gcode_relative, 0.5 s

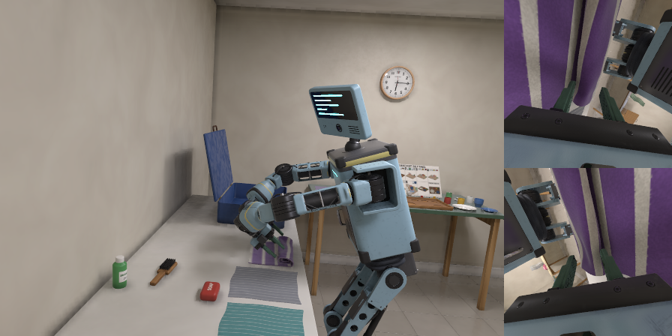R 380 -95 49, -77 0 -64, 64 1 -77, 45. L 374 83 49, -78 -2 -63, -63 -1 78, 45. Base. Camera 386 1621 662, 8 -98 -16, -99 -9 6

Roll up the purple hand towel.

T1 G91 G1 X30.0 Y-0.4 Z11.9 A0.0 B-10.8 C0.0 S44.8
T2 G91 G1 X29.6 Y0.2 Z12.0 A0.0 B-10.7 C0.0 S45.0
